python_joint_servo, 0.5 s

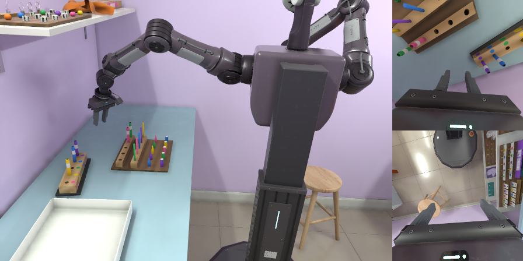R joints 144 1 -132 118 -32 33 -158, 375 -4 243, 0 0 -100, 0 100 0, 110. L joints 44 127 -92 81 -39 23 126, 93 788 183, 10 23 -97, -91 41 1, 36. Torso joints 771. Base. Camera -1087 207 730, 90 11 -42, 14 -99 5
right.servo_j([2.519, 0.026, -2.312, 2.053, -0.558, 0.575, -2.752])
right.gripper.move(0.110)
left.servo_j([0.769, 2.209, -1.601, 1.407, -0.680, 0.403, 2.203])
left.gripper.move(0.036)
torso.move(0.771)
base.move(0.000, 0.000, 0.000)

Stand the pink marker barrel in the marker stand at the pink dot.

right.servo_j([2.519, 0.025, -2.311, 2.053, -0.558, 0.575, -2.751])
left.servo_j([0.727, 2.229, -1.476, 1.675, -0.656, 0.299, 2.055])
